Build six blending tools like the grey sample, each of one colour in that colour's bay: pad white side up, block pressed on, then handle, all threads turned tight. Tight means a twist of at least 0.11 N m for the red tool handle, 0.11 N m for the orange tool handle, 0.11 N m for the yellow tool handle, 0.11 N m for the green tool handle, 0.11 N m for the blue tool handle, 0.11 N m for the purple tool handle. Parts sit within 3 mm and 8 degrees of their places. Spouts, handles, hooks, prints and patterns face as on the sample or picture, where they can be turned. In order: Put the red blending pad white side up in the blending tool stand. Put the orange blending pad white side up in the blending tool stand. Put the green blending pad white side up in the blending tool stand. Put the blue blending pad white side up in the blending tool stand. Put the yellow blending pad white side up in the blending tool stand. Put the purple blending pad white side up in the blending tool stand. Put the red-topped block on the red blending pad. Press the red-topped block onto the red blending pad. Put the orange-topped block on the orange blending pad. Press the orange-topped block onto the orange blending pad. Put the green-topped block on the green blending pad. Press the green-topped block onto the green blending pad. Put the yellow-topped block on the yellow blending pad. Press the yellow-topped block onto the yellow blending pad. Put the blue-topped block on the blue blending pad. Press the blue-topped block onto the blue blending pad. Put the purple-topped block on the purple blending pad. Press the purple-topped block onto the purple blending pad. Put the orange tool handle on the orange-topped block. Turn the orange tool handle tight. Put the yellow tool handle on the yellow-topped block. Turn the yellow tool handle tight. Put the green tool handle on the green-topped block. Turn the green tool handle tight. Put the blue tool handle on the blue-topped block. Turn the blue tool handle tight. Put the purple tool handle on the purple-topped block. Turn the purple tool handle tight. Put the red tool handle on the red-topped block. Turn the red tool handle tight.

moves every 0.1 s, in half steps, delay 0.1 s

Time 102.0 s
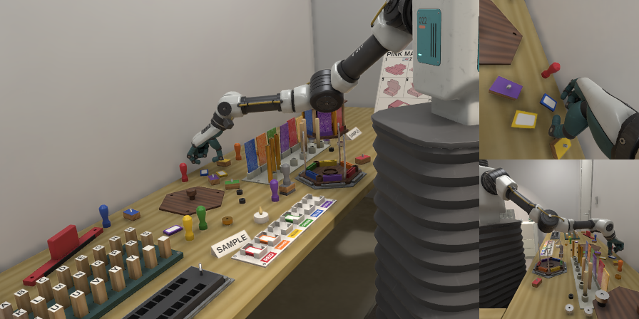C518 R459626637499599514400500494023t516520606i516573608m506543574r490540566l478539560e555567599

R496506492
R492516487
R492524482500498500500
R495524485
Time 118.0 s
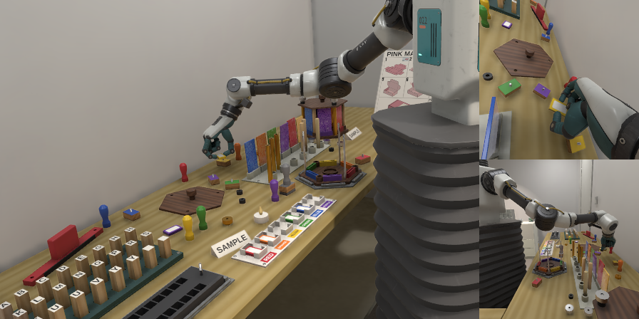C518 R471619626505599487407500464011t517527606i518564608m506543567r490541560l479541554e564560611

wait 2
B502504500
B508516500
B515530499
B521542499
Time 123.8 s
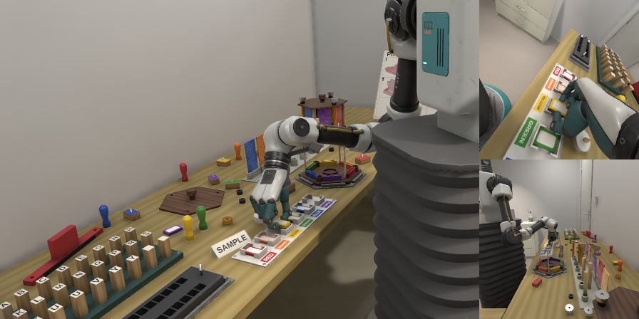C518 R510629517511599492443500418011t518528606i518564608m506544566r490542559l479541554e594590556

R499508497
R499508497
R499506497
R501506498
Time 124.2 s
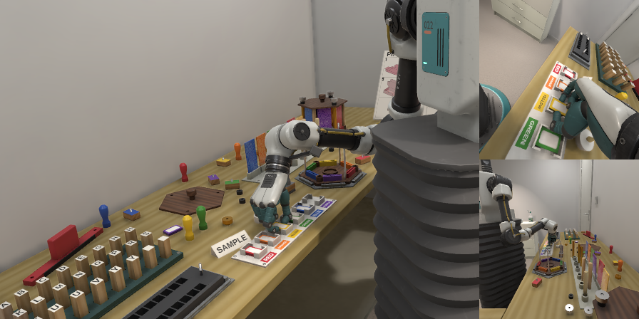C518 R510632517511599492441500420011t518528606i518564608m506544566r490542559l479541554e595591555

hold
hold
hold
R501498498500502500500i500498499
R501498498500504500500t501500500i500499500
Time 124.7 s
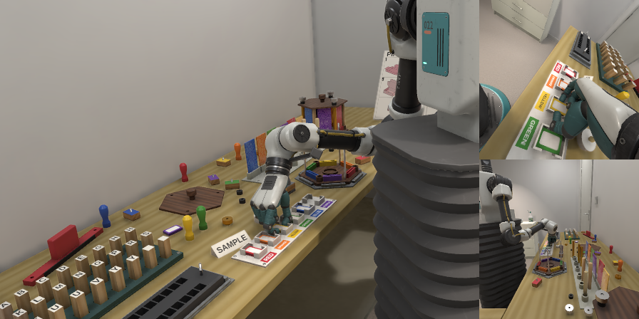C518 R510633517511599492440500420011t518528606i518564608m506544566r490542559l479541554e595591555

R499496497t500498500i500502500
R499494497t500495502i500504500
R501488498t499491501i499509499m500500502r500500502l500499501
R501480498m500499505r500498503l500500502
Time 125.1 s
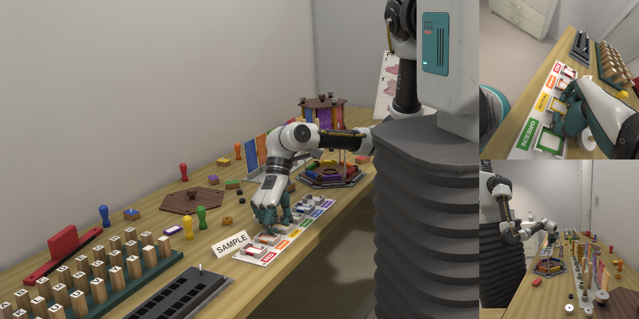C518 R510632516511599491439500421015t518526607i517566608m506544566r490542559l479541554e595591554

R501470498t499498499i499504500m500500506r500498503l500500503
R499464497m500499505r500498503l500500503
R498468499m500500503r500500502
R499476497m500500502r500500502
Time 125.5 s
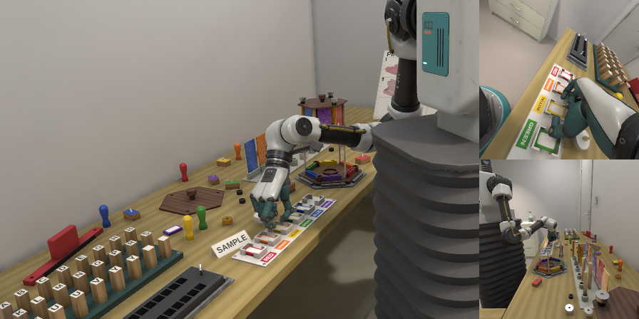C518 R510626516511599491439500421023t517520607i516573608m506544573r490539563l478540557e594590558

R501486498r500500502l500500501
Rr500500502
hold
Rr500501501l501499501
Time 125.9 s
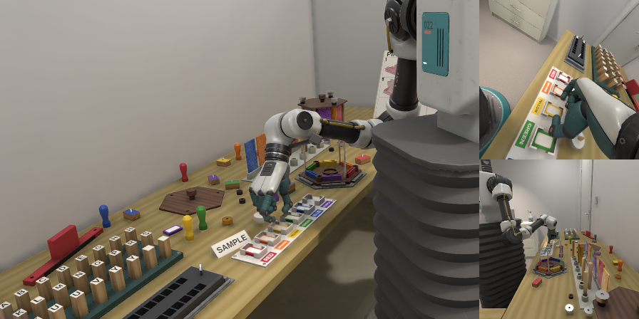C518 R510624517511599491439500421022t517521607i516573608m506544574r490540566l478540558e594589559

hold
R501488498
R501478498l500499501
R499482497
R499492497
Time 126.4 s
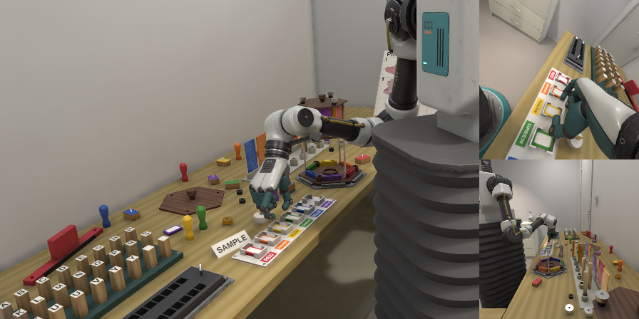C518 R510621517511599491439500421022t517521607i516573608m506544574r490540566l478539560e593588560

hold
hold
B502500505
B508500518
B516501536
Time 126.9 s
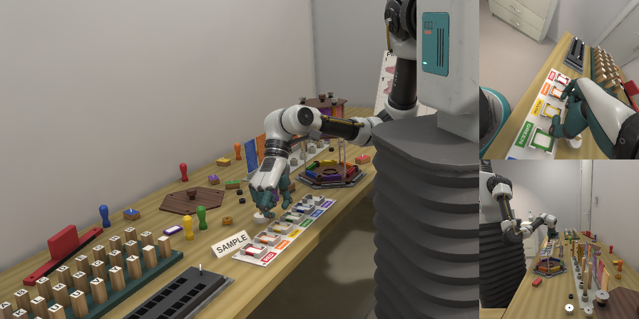C518 R509621516511599491440499420022t517521607i516573608m506544574r490540566l478539560e590588560

R493500495501500498500 B523502552
B528502562
B528501562
B525501554
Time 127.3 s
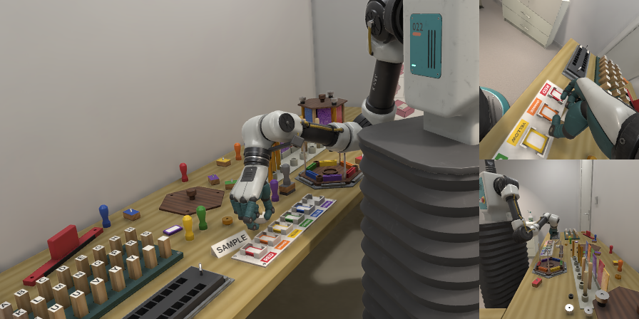C518 R495621498512599493453500412022t517521607i516573608m506544574r490540566l478539560e567589553

B518501542
B510501523
hold
hold
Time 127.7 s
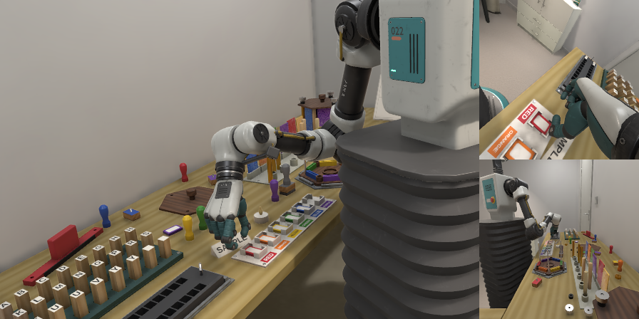C518 R487622485513599495462500407022t517521607i516573608m506544574r490540566l478539560e556588549

hold
R498498499
hold
hold
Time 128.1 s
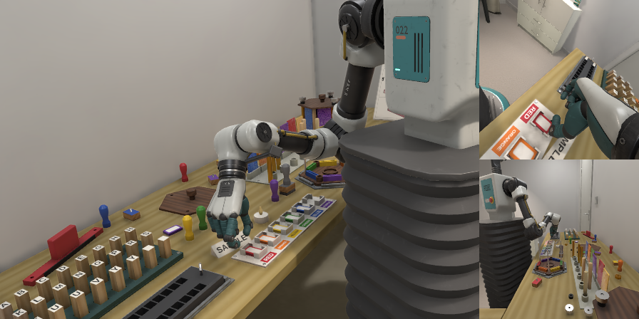C518 R488621486513599495462500408022t517521607i516573608m506544574r490540566l478539560e556588550

hold
hold
R497496501499498502500
R481492519502484507500
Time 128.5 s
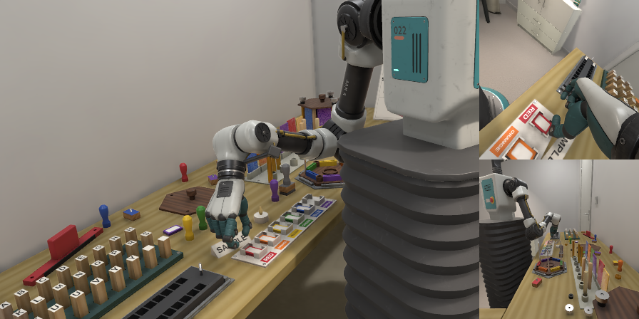C518 R487621486513599495462500407022t517521607i516573608m506544574r490540566l478539560e556588550

R459486538506468513500
R439482557506452519500
R429478568504442525500
R424476575501440528500
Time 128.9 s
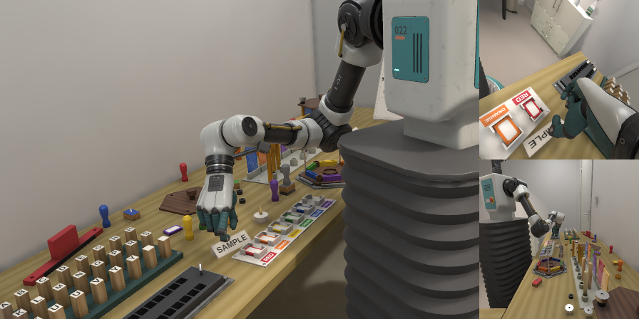C518 R480619493505600499482500402022t517521607i516573608m506544574r490540566l478539560e546581559

R424474577497440527500
R424478577495440526500
R422484576492438527500
R421492580489436526500
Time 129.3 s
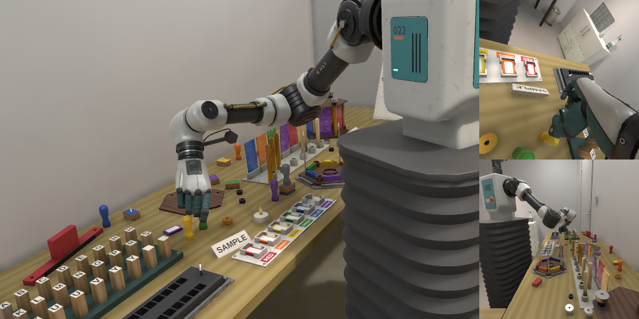C518 R463615510486599496526500403022t517521607i516573608m506544574r490540566l478539560e531566569

R424498577487438523500
R437516564489448519500
R448536551490458516500
R470548532492472510500
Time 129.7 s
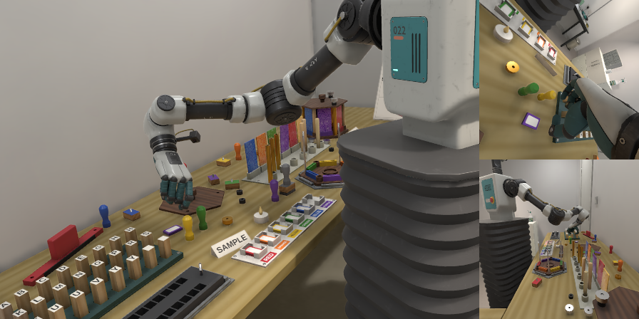C518 R445616527475594477566499425023t517521607i516573608m506544574r490540566l478539560e515565558

R490548511
R502536501
R504518499
hold
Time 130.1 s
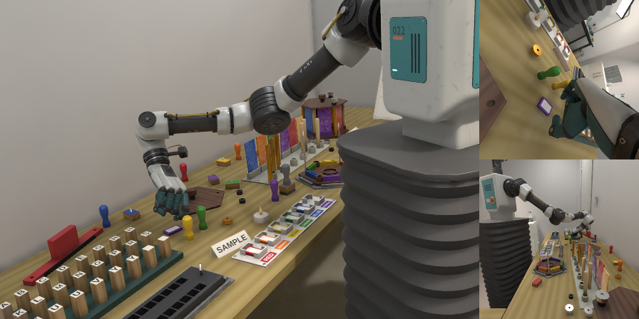C518 R442625529474592472572499431023t517521607i516573608m506544574r490540566l478539560e512566552

R503498499
hold
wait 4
R504496499
hold
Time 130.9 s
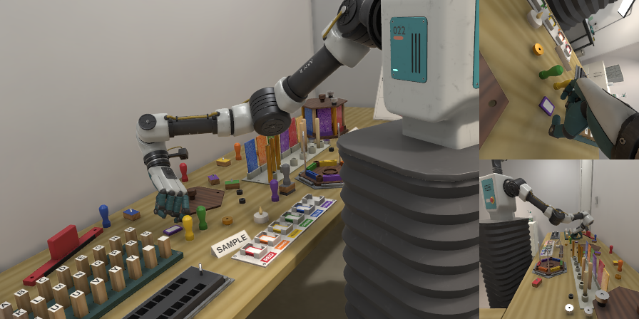C518 R442625530474593473572500431023t517521607i516573608m506544574r490540566l478539560e512567552

R504494499
hold
hold
R504508499
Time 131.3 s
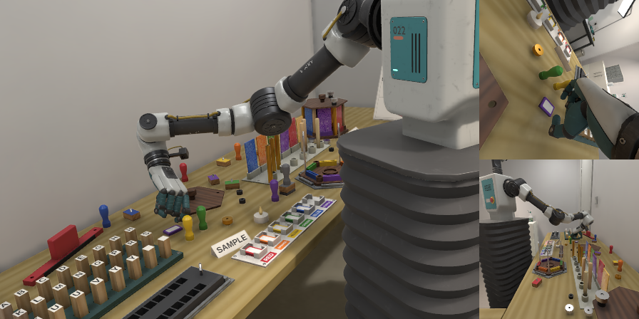C518 R442625530474593473572500431023t517521607i516573608m506544574r490540566l478539560e512566552

R504520499
R503526499500498500500
R503526499
R503524499
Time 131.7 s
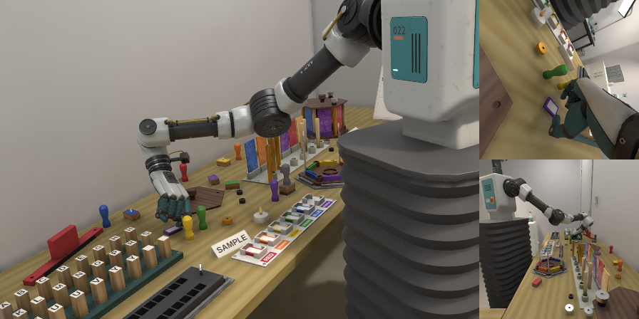C518 R442630530474593472573500431023t517521607i516573608m506544574r490540566l478539560e511567549

R504522499
hold
hold
Rt501505500i501495500
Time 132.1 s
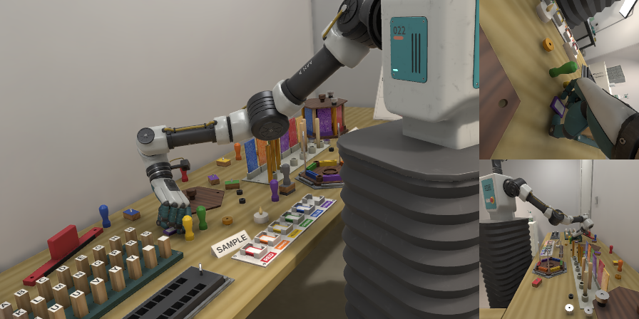C518 R442634530474593472573500432022t517521607i517573607m506544574r490540566l478539560e510568547

hold
hold
Rt500502500i500496501
Ri500496501
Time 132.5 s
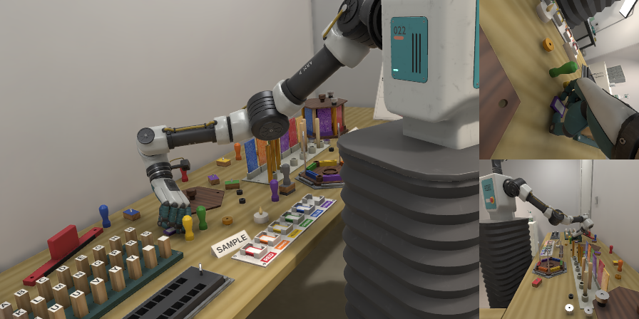C518 R442634530474593472573500432016t517525606i517569607m506544574r490540566l478539560e510568547

Rt500502500i500496501
Rt500503500i500495500
Rt500500499i500499499
Rt500501499i500498499m500500497r500500497l501501498
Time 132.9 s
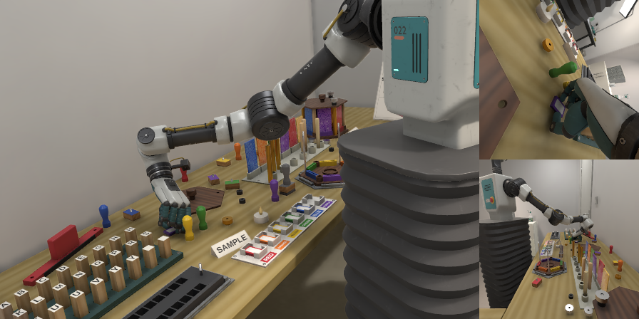C518 R443633530474593472573500432013t517527607i517566608m506544574r490540566l478539560e510568547

hold
Rt500503499i500497500m500500497r500500497l501500497
Rm500500497r500500497l500500498
Rm500500497r500500497l500500498
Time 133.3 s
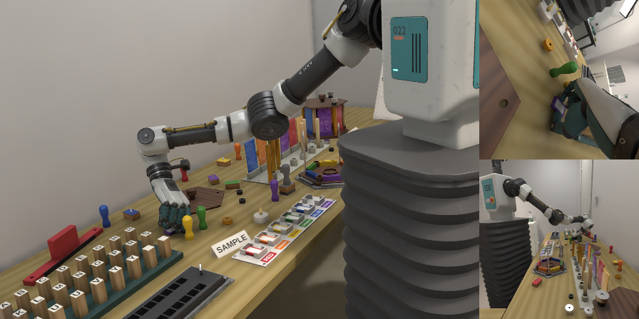C518 R442634530474593472573500432012t517527606i518566607m506544570r490540563l479539557e510568547

R503494499t501502500m500500497l500500498
R502478501m500500497r500501498l500501498
R503456499
R506428496500504500500t500501499m499500500
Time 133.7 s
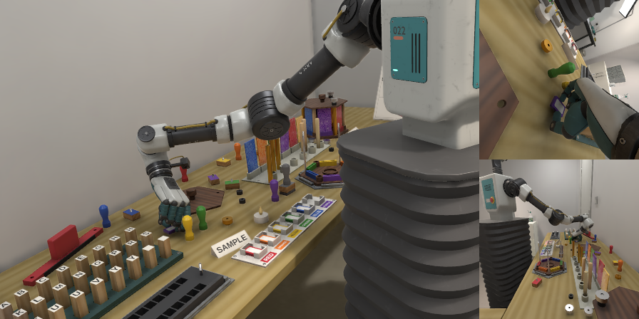C518 R442630530474593473573500431012t518527607i517565608m507544566r490541560l478540554e511567549

R512410491500506500500m500500501r500501500
R523404483499514502500
R536412470499522502500
R540428465500522500500
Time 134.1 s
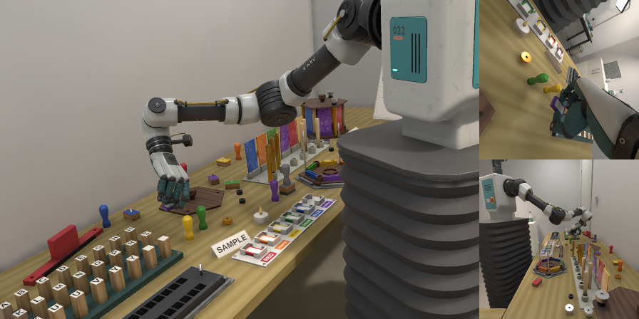C518 R446612527471593476565501424012t518528606i517565608m506544567r490541560l478540554e520561566

R534444470498518499500
R520468480498512499500t500502499
R507488492t500503499i501496499
Rt500502499
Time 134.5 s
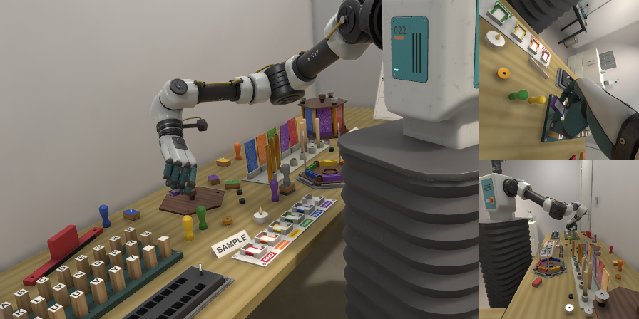C518 R451605522469593479558501419012t518528606i517565608m506544567r490541560l478540554e524554574

R500498500498500499500i500497499
hold
hold
Rm500500501
B501502495
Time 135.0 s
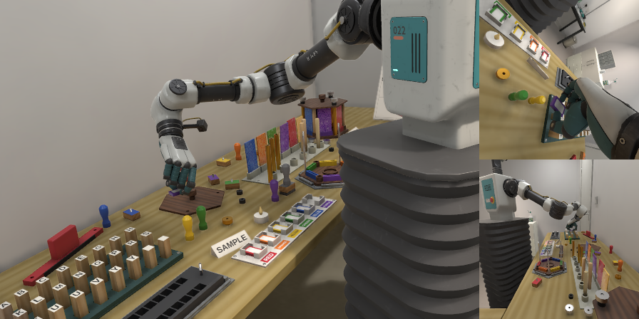C518 R451605523469593478558500419011t518528606i518565608m506544567r490541560l478540554e524553575

B502505487
B503509477
B504512468
B506515459
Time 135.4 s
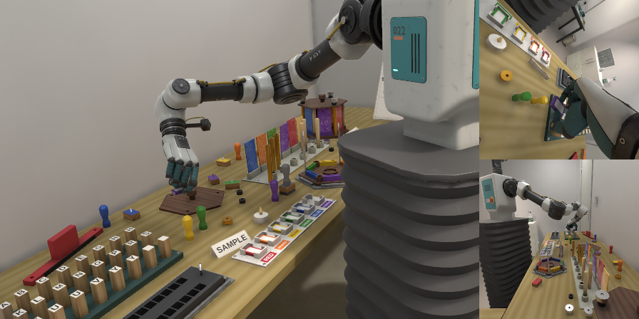C518 R453605526468593479555500416011t518528606i518565608m506544568r490541560l478540554e530553575

B508519450
B509522442
B510524436
B511526431
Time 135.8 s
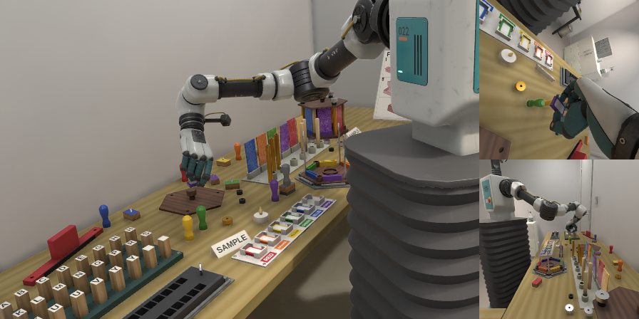C518 R462605536466593483543500410011t518528606i518565608m506544568r490541560l478540554e543553574

B512527426
B512529420
B513530418
B513530418
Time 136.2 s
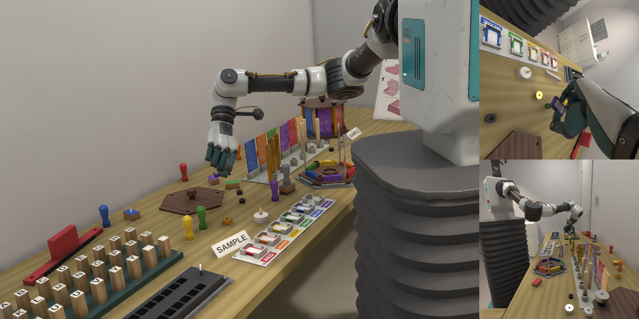C518 R480605550463593492520500402011t518528606i518565608m506544568r490541560l478540554e571553566

B514530417
B513531417
B513530419
B512529422
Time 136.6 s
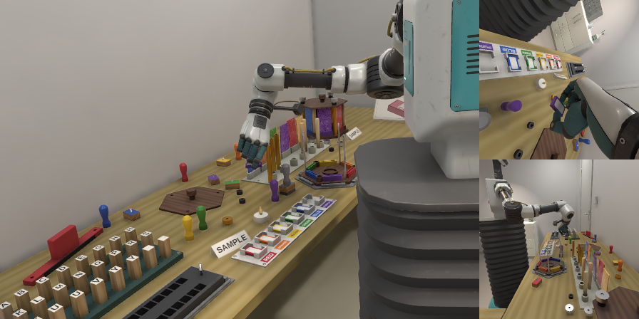C518 R502605560462593501495500400011t518528606i518565608m506544568r490541560l478540554e594553553

B512527427
B511525432
B510523438
B508520445
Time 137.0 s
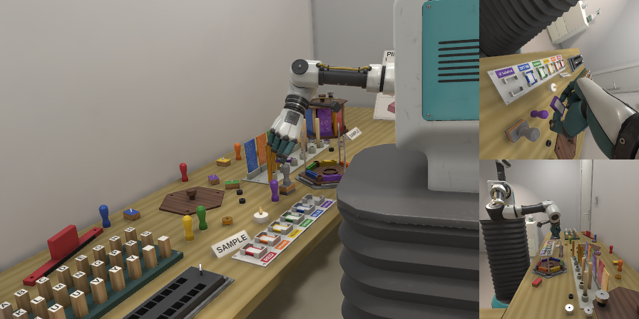C518 R522605563463593510474500403011t518528606i518565608m506544568r490541560l478540554e609553538

B507517453
B506514462
B504511470
B502508480
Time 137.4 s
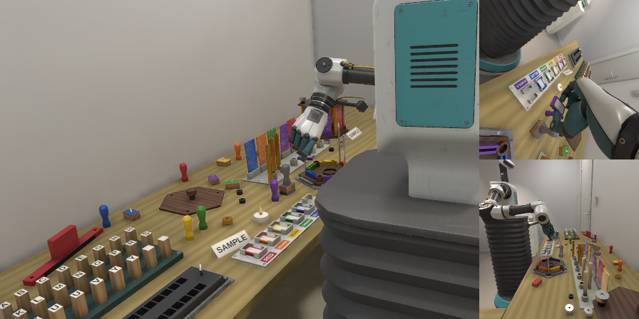C518 R533605564465593514463500407011t518528606i518565608m506544568r490541560l478540554e616553530

Rt499501499i501497499l501500501 B501504490
hold
hold
hold
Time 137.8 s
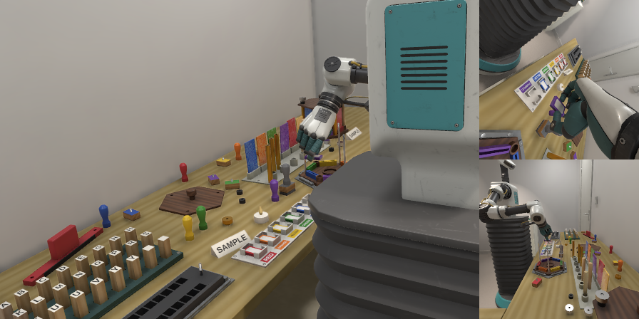C518 R537605563465593515459500409011t517528606i518565608m506544568r490542560l479540555e618553526

hold
hold
R496522482500508500500
R491552467500518500500
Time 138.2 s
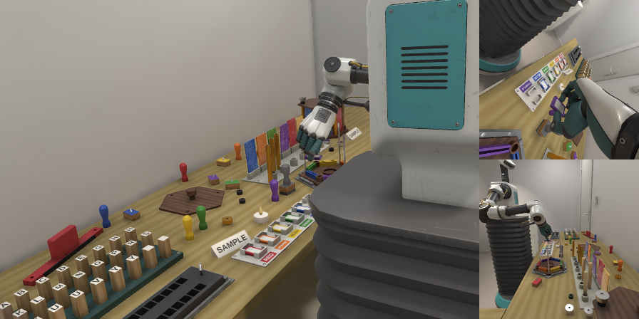C518 R537605563465593515459500409011t517528606i518565608m506544568r490542560l479540555e619554526

R488576455501524498500
R489582454501524498500
R491570465500518500500
R495550483
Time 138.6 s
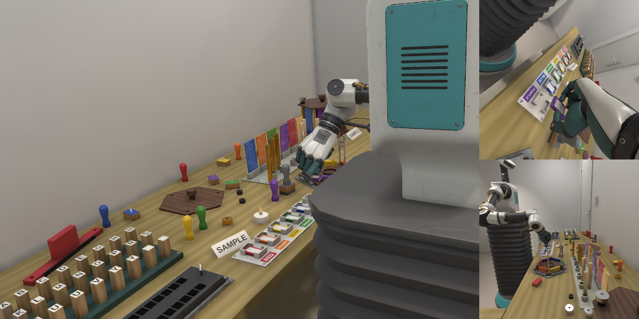C518 R535621555469593520445500417011t517528606i518565608m506544568r490542560l479540555e621564517

R498528495
R498510499
R498500499
hold
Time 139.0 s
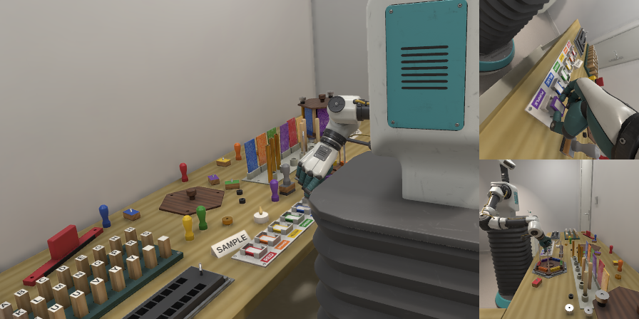C518 R534627554469593521443500418011t517528606i518565608m506544568r490542560l479540555e620567515

hold
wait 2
R500498500
hold
R498498499
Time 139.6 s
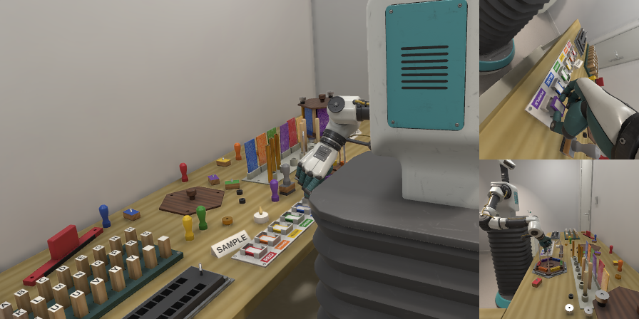C518 R534627554469593521443500418011t517528606i518565608m506544568r490542560l479540555e620567515

hold
hold
hold
R500500500500498500500
R500504500500496500500
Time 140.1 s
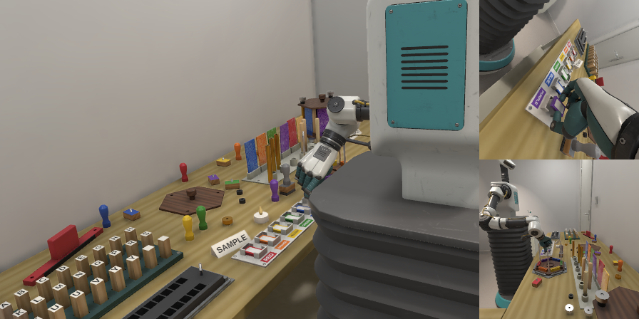C518 R534627554469593521444500417011t517528606i518565608m506544568r490542560l479540555e619567515

R498508499
R498510499
R498512499
R499514497
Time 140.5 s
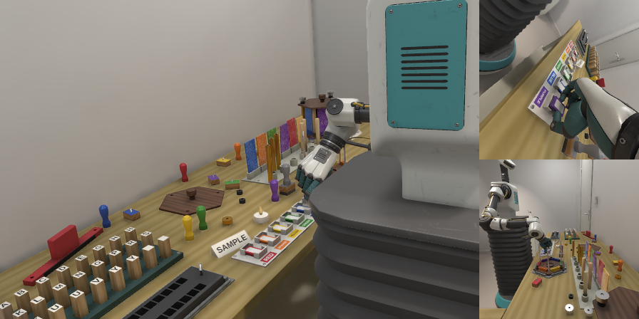C518 R534629555469593520445500417011t517528606i518565608m506544568r490542560l479540555e617569514

R499512497
R501506498
R501502498
hold
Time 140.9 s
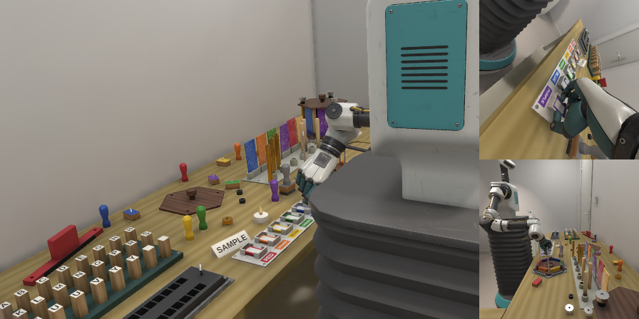C518 R534632554469593520445500417011t517528606i518565608m506544568r490542560l479540555e616571513

hold
Rt501501500i500497499
Ri500498499
R498498499500502500500t500501500i500499500
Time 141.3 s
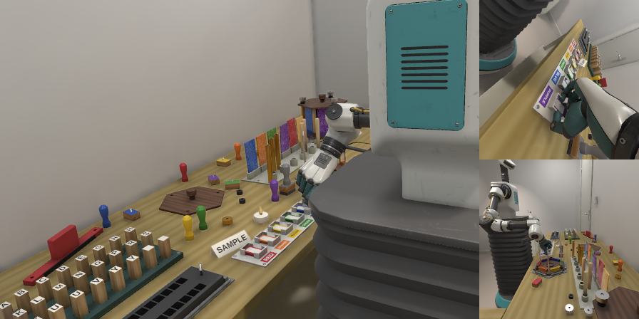C518 R534632554469593520445500417011t518528607i518565608m506544568r490542560l479540555e616571513

Rt499499499i500501500
R499496497500502500500t499496501i500503500
R499494497t499494501i500505500
R499486497t499493500i499508500m500500503r500500502l500500502
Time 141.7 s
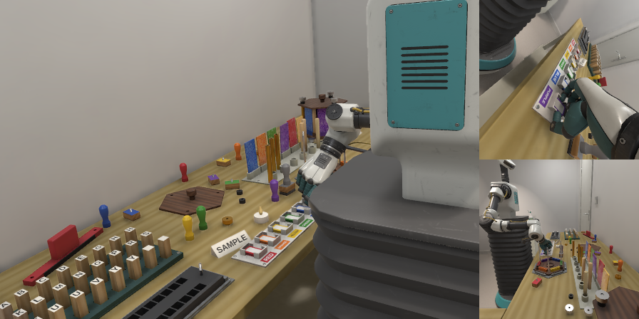C518 R534632554469593521444500417015t517525607i518567608m506544568r490542560l479540555e617571513

R499478497t500496499i499505500m500500504l500499503
R500464500t500499499m500500504r500500503
R500458500m500500503l500499503
R499460497r500500502
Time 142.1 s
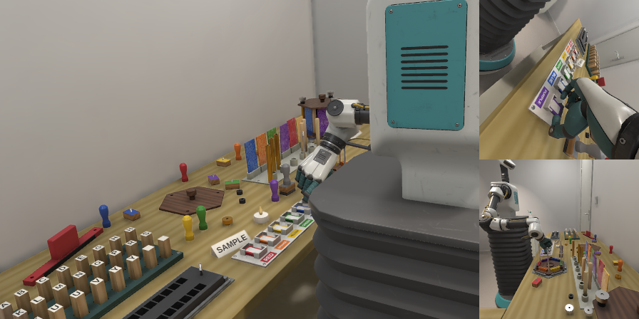C518 R534627555469593521444500417023t517520606i517573608m506544572r490541563l479540558e620566516

R499472497r500500502
R499484497m500500501
Rr500499501
hold
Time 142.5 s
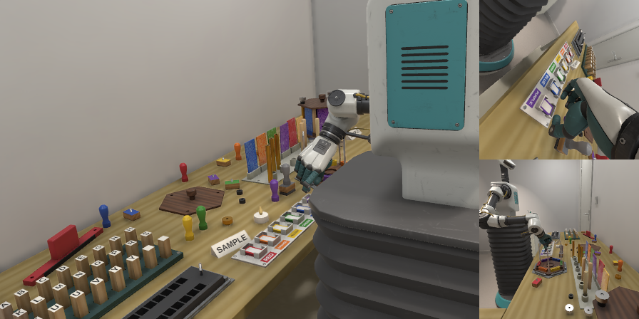C518 R534622554469593521444500417022t517521606i517573608m506544574r490541565l479539560e621564517

Rr500499501
hold
Rt501498504i499503506
Rt502490513i498513514
Rt500478517i498525516
Rt499472512i500527509
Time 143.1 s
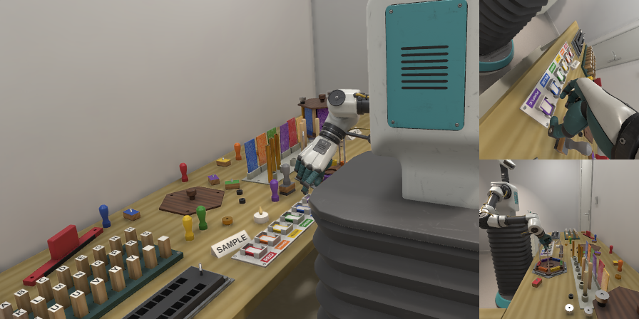C518 R534622554469593521444500417040t518510619i514588623m506544574r490540566l479539560e621564517

Rt500479504
Rt498488499i501507499
hold
hold
R499472502t499510501i499494502
